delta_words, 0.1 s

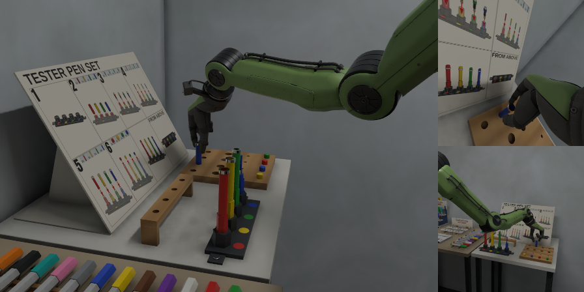R -40 293 896, -1 100 2, -39 -2 92, 15, tips 15 26 124, 15 68 125, 6 44 75, -10 40 66. Camera 1208, 1 31 95, 100 -3 0

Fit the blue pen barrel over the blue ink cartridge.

R tipaway 0 close 5t500505500i500496500m500500500r500500500
